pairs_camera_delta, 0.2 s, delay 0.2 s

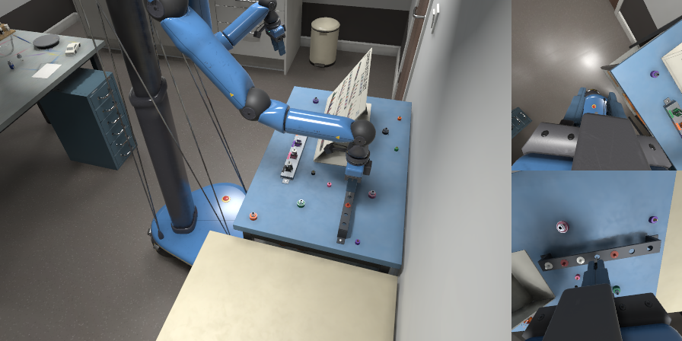R 307 52 1230, 5 70 71, -30 69 -66, 4. L 107 -542 1717, 26 60 76, 44 62 -65, 40. Base. Camera 1067, -4 -70 -71

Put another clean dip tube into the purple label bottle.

R: position x=-29 y=-57 z=+27 rotation rx=+0.1 ry=-0.1 rz=+0.1 grip=-4 | L: position x=+0 y=+0 z=+0 | base forward=+0 left=+0 turn_left=+0.0
